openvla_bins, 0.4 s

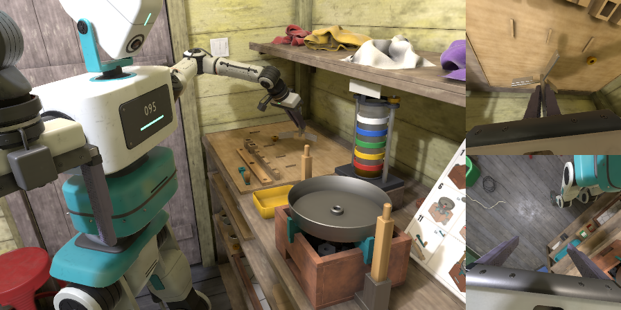R -212 133 403, 7 91 40, 61 -36 71, 128. L 264 -119 1302, 54 56 62, -58 -29 76, 11. Base. Camera 1403, -7 -92 -40

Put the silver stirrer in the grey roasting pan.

128 128 128 128 128 128 255 111 124 66 133 181 151 0 128 128 128
